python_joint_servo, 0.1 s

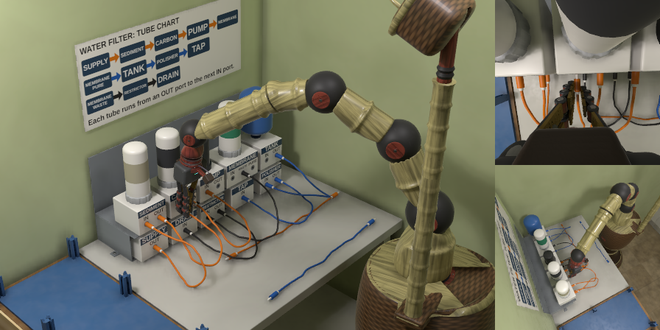R joints -17 27 23 71 -5 50 28, 726 198 149, 16 -2 -99, -14 -99 0, 12. Torso joints 225. Camera -545 1661 1418, 50 -70 -50, -81 -58 0
arm.servo_j([-0.302, 0.472, 0.400, 1.244, -0.087, 0.870, 0.493])
arm.gripper.move(0.012)
torso.move(0.225)

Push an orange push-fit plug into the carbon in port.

arm.servo_j([-0.297, 0.493, 0.392, 1.219, -0.096, 0.869, 0.492])
arm.gripper.move(0.000)
